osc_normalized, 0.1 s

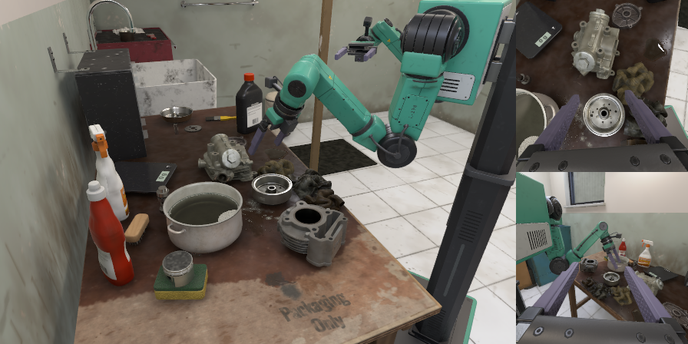R 344 -78 321, -13 99 -7, 99 13 -5, 80. L 397 318 148, 50 -13 -86, -25 -97 0, 80. Camera -88 1009 539, 52 -70 -49, -81 -59 -1

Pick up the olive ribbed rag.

[0.000, 0.000, 0.000, 0.000, 0.000, 0.000, -1.00, 0.026, -0.131, -0.059, -0.005, -0.010, -0.080, -0.99]
